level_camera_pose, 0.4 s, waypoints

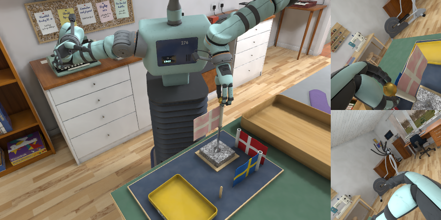R -295 240 653, 76 9 -65, -65 11 -75, 81, tips 13 -10 103, 18 89 104, 3 90 105. L 166 408 627, 1 100 0, -22 0 98, 32, tips 13 -17 105, 20 -61 106, 6 -62 105. Base. Camera 689, -4 57 82, 100 6 0
R426560413576509435435511425081t500500500i500500500m500500500 L542602407501600500478500598032t500500500i500500500m500500500 B500500500

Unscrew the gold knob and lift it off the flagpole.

L542602406500600500529500596031
